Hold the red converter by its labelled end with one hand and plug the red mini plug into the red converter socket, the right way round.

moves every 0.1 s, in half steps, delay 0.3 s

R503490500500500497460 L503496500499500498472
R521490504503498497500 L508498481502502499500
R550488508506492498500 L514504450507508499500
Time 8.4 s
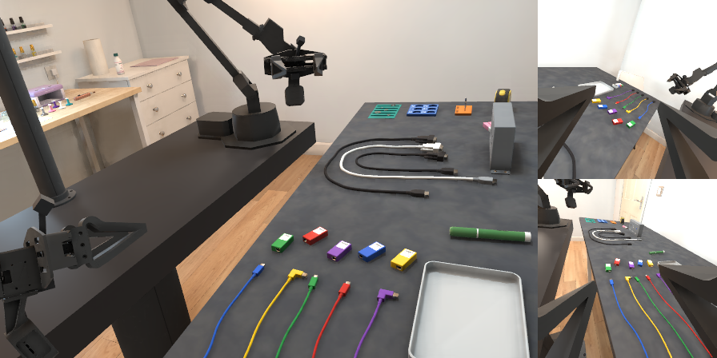C525 R449567359575525561565459436066 L509551481507508401401486492066

R588492519508484501500 L519514412517520502500
R618500528511474507500 L520528378525532505500
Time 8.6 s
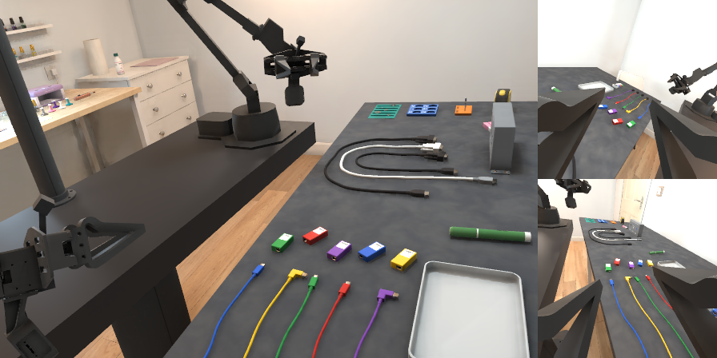C525 R449567359575525561565459436038 L509551481507508401401486492039

R636508534511466514500 L517540355536544507500
R643518536508458522500 L510552345547554503500
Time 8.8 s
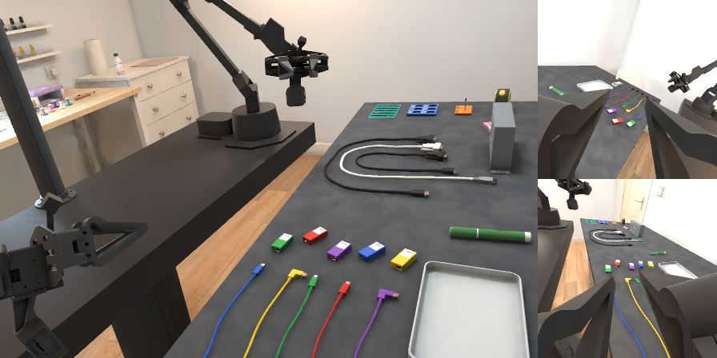C525 R453567360574525563567460437026 L510552477505510401401486494038

R641526537502454532500 L506558348553560496500
R639532542493452539500 L505560360557564487500
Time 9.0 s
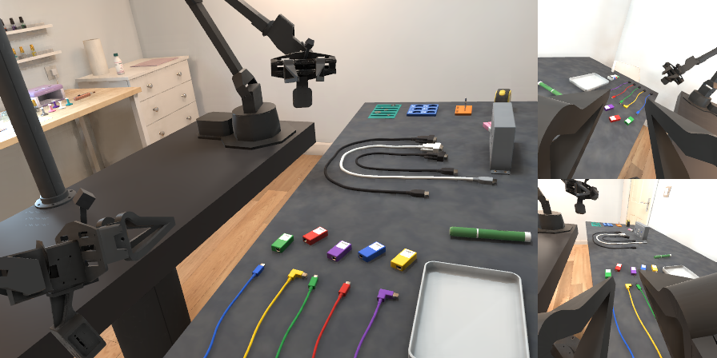C525 R464568363567525570574466442026 L512555465493520402401484504038

R632538539481456546500 L503562374556566480500
R627544539466462551500 L502562385554566474500
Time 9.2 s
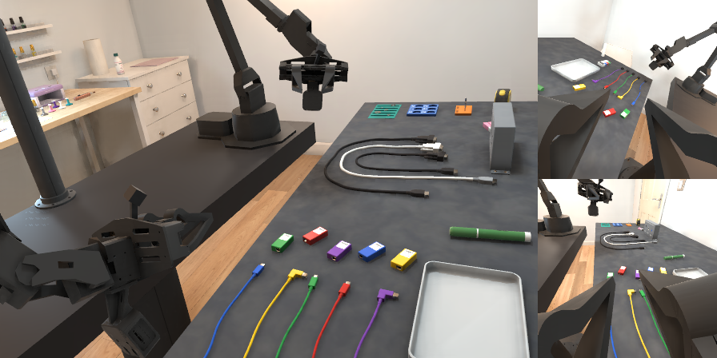C525 R476570366555529578583474451026 L512560453477534409403481517038

R616550532453476551500 L501566396549566465500
R608552525443490547500 L502570408544566459500
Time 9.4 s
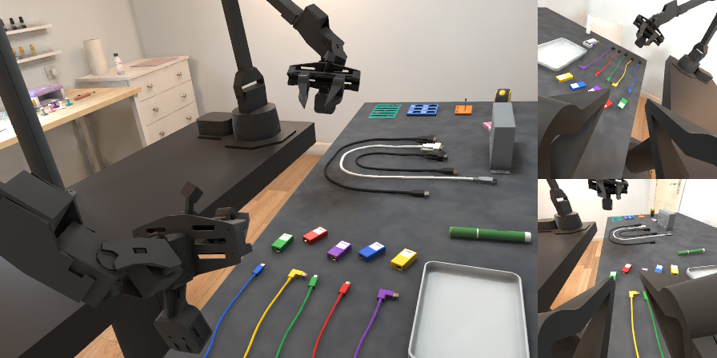C525 R486573368541537583591485462026 L512565443463548421407480531038

R600554522437508536500 L505578414537566450500
R594556517433522526500 L509588418531564444500
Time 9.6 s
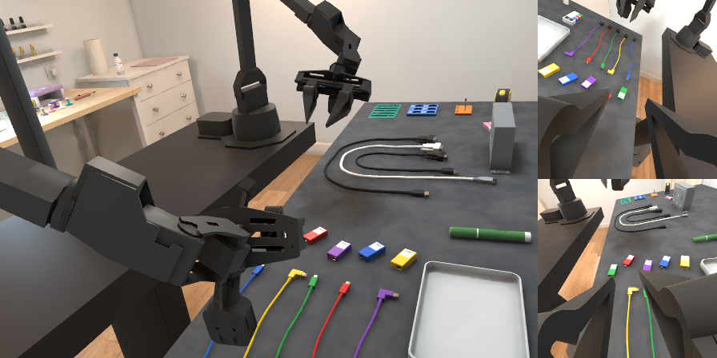C525 R493576371530547583595495469026 L513569437456559432411481541038

R582558516439530514500 L508594427521558444500
R567558515447534504500 L505598437512550449500
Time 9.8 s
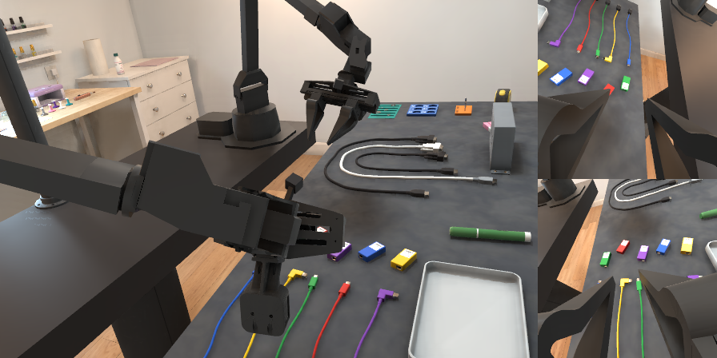C525 R502582372520563575595505471026 L513575430453571448417485554038

R550552514462528497500 L501590453505536462500
R537540514 L496578470502522480500
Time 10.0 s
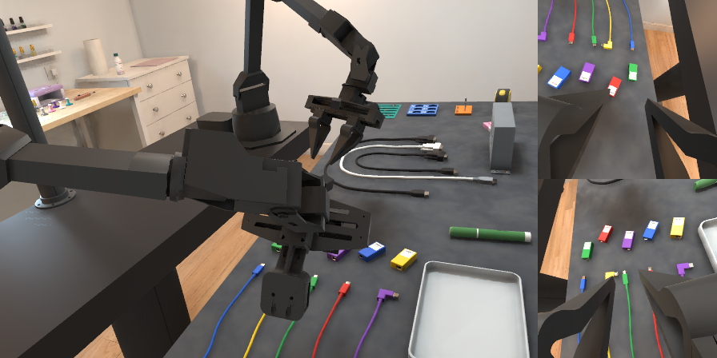C525 R508587373519577561593507463026 L513583425457582463426491567038

R526522513 L495552484
R518506509 L498528491
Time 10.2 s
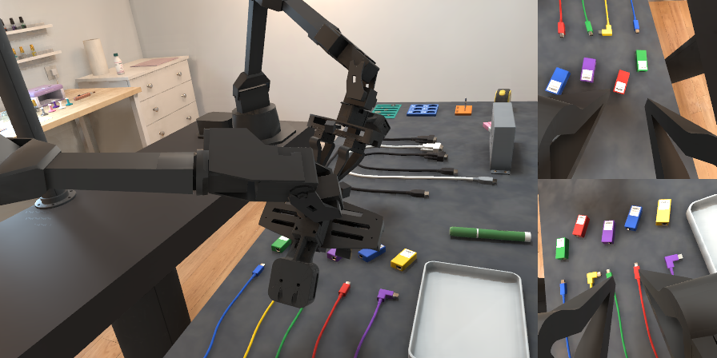C525 R513593374521586547588504453026 L513591420463589472435497576038

L501506492
R511484504501500494500
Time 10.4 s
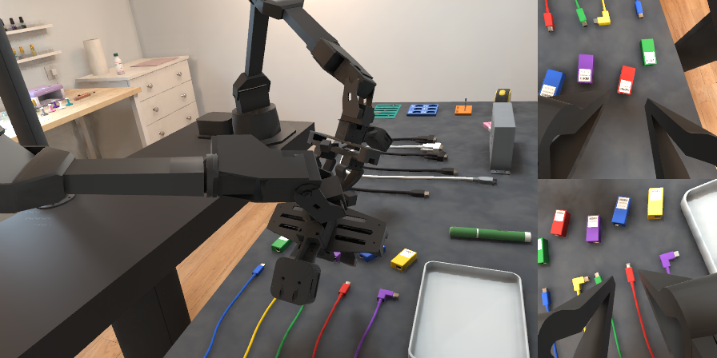C525 R515598375523588541586501449026 L513598419466591475439499579038

hold
hold
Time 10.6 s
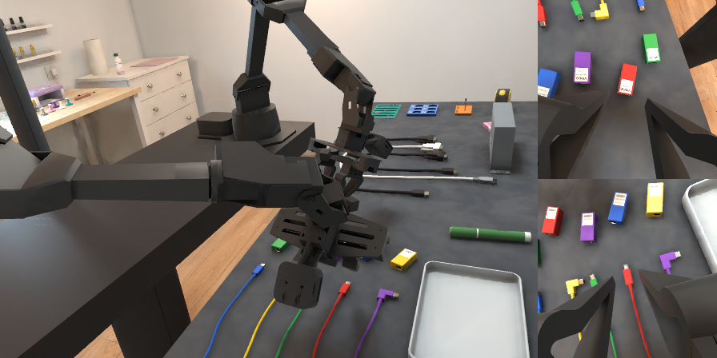C525 R515600375524589540586500449026 L513600419466591475440500580038

R507488505500500497500 L497500493499498498500
R502502506502500499500 L492508491
R499516508 L487520487499494498500
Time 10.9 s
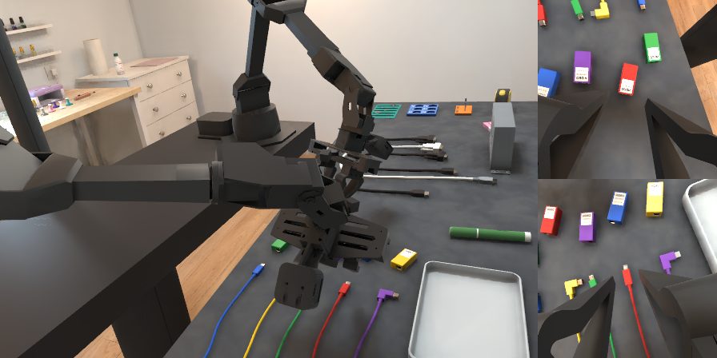C525 R515600375524589540586500449026 L513600419467591475440500580038

R498524510502502499500 L484534487500492497500
R498532510500502500500 L483542488500492497500
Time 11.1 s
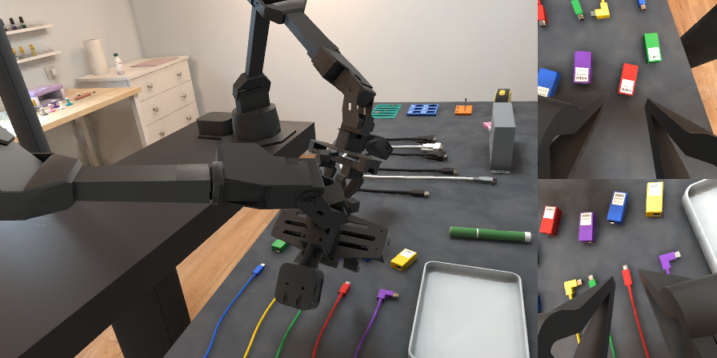C525 R516601375524589540586500449026 L513601418467591475440500580038

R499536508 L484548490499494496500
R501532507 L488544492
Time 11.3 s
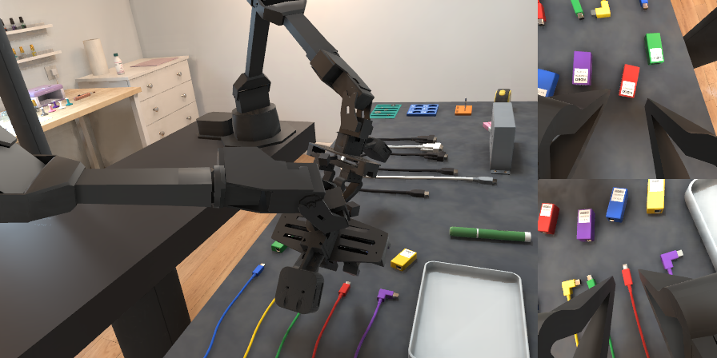C525 R515603375523589540586500449026 L512602417468591475439500579038

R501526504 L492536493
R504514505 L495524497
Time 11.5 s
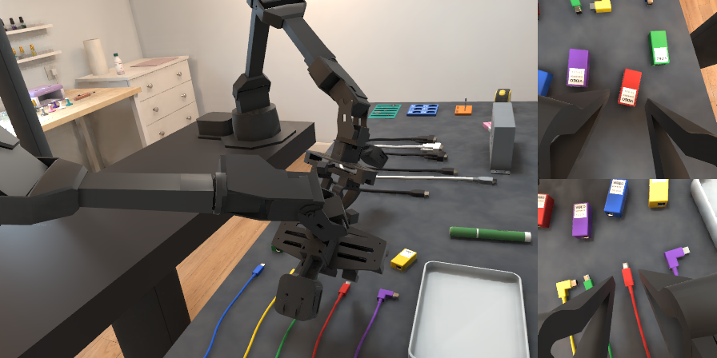C525 R515606376523589539586500449026 L511606417469592475437500578038

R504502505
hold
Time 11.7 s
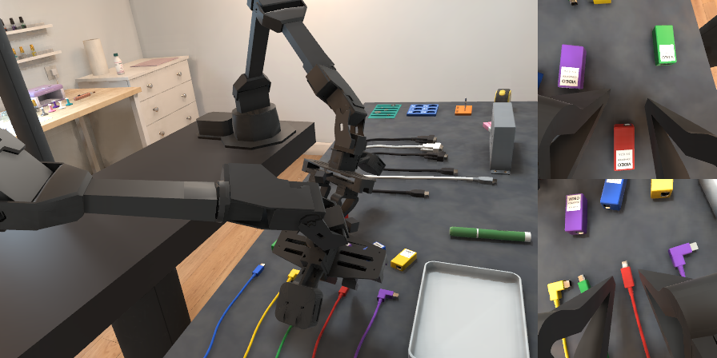C525 R515610376523589539586501448026 L510610416470592474436501577038

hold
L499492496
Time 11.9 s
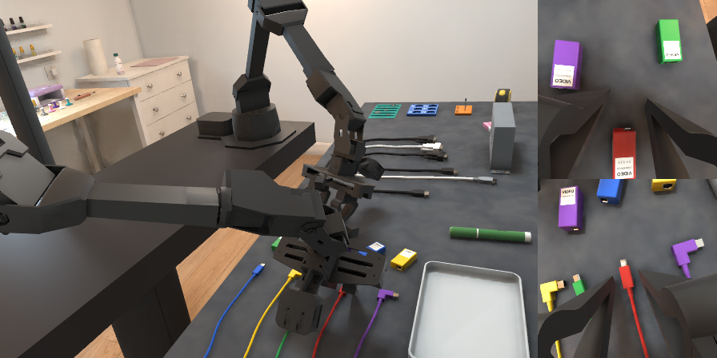C525 R515612376523589539586501448026 L510612416470592474436501577038

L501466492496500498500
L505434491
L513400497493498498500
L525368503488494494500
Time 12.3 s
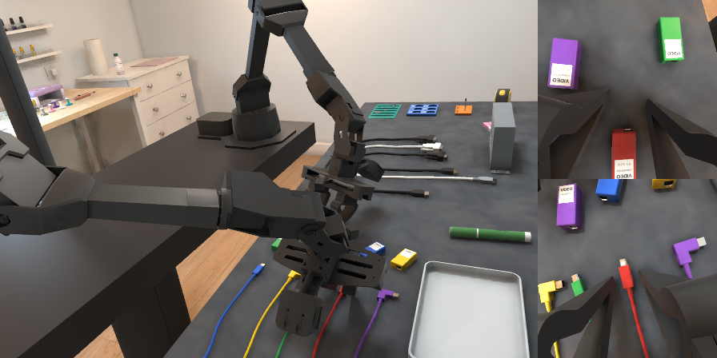C525 R515612376523589539586501448026 L510613416470592474436501577038

L545366515485482491500
L558388533487472493500
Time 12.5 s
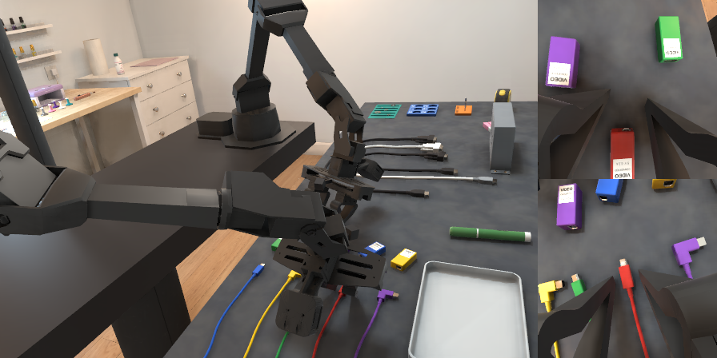C525 R515612376523589539586501448026 L509612418469592476436498577038

L565424548489466493500
L567454554491466495500
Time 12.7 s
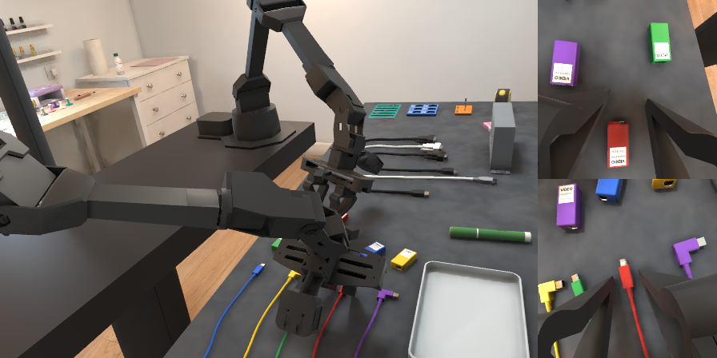C525 R515612376523589539586501448026 L510607418470592476435499576038

L553490547495472497500
L537516537498480501500
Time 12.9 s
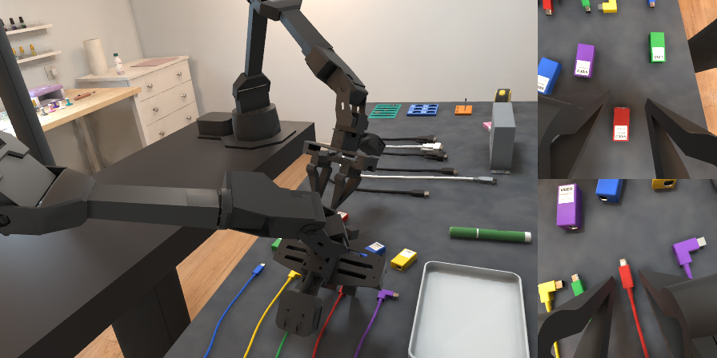C525 R515612376523589539586501448026 L514599420472592472431501572038

L522516521
hold
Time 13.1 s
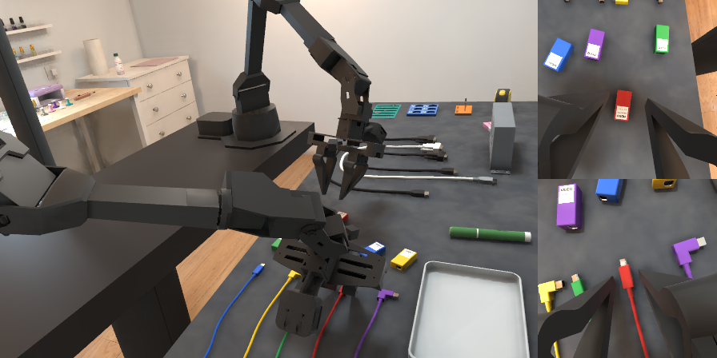C525 R515612376523589539586501448026 L519598426476592469423502564038

L505502503
hold
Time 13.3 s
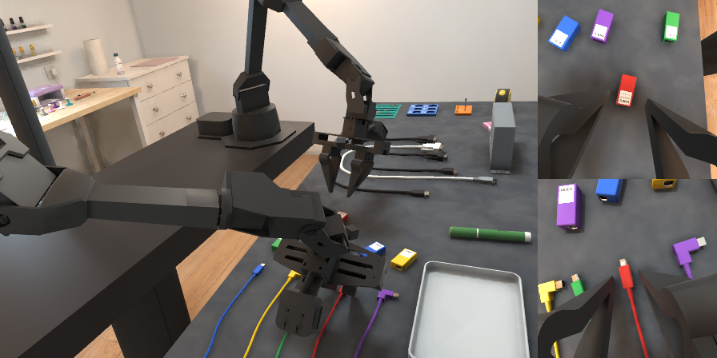C525 R515612376523589539586501448026 L522600429477592469421501561038

hold
L499504496
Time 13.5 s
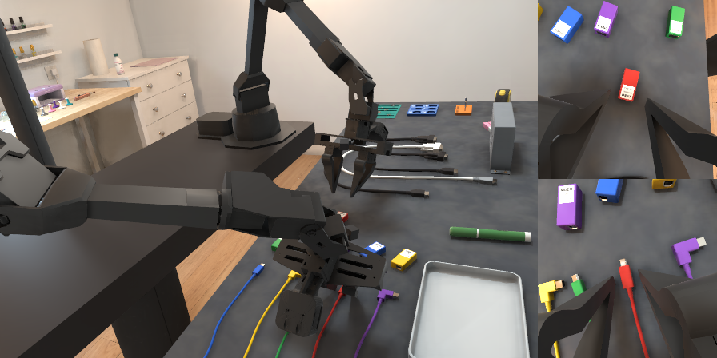C525 R515612376523589539586501448026 L523601430477592468420501559038

L497514493499500498500
L494526492500500497500
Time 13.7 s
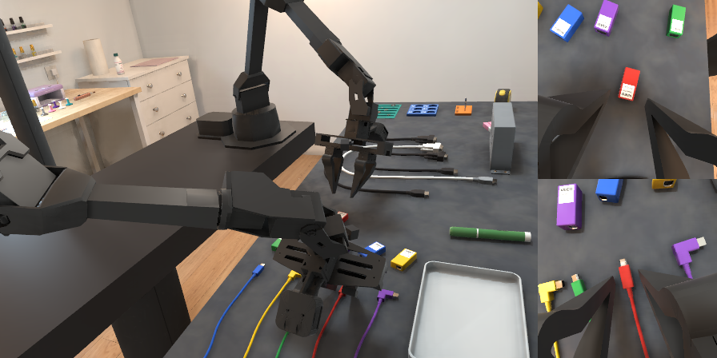C525 R515612376523589539586501448026 L523601430477592468420501559038

L491536492
L491542495502502499500
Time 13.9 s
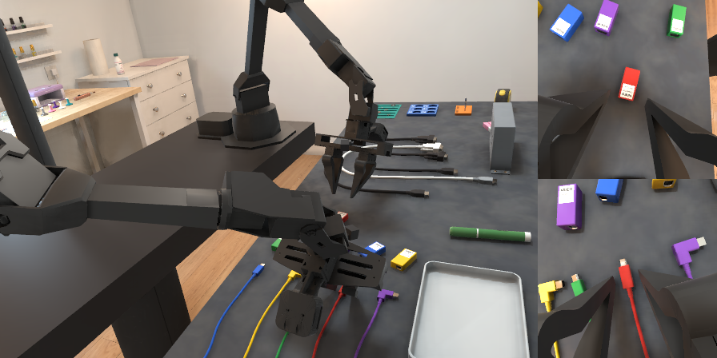C525 R515612376523589539586501448026 L523601430478592467419501559038

L492544496
L495538497
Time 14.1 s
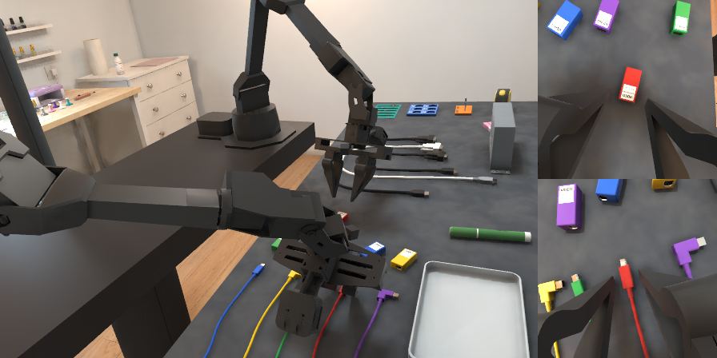C525 R515612376523589539586501448026 L522604429478592468419502559038

L496528495
L497516497
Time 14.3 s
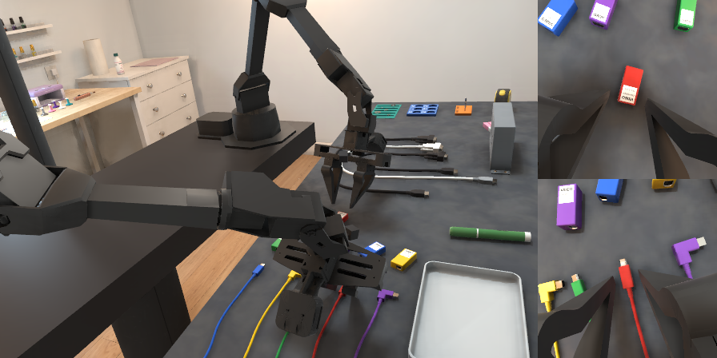C525 R515612376523589539586501448026 L522607429478592468420502560038

L497508497
hold
